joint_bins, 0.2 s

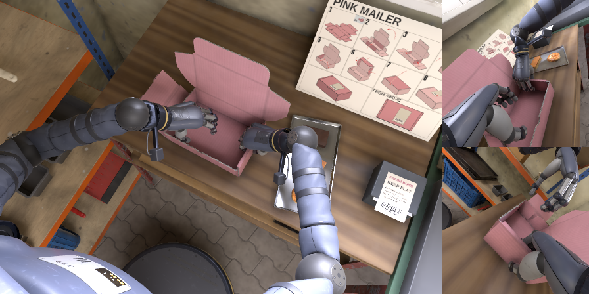R joints 47 26 -55 67 91 -65 -79, 566 -90 26, 10 11 -99, -11 99 10, 6, tips 15 37 124, 21 59 125, 4 57 125, -12 56 122, -27 56 109. L joints 36 31 -49 113 39 -68 15, 505 43 133, 8 -8 -99, -72 68 -12, 57, tips 15 -13 124, 21 -85 126, 4 -86 126, -12 -85 122, -27 -83 111. Torso joints 767. Base. Camera 219 -228 981, 31 22 -93, 46 -89 -6

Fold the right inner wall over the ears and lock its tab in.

128 128 128 128 128 128 128 0 128 128 128 128 128 128 128 128 128 128 128 128 128 128 128 121 95 115 126 73 109 169 161 128 129 128 128 128 128 128 127 128 128 128 128 128 129 128 128 128 128 128
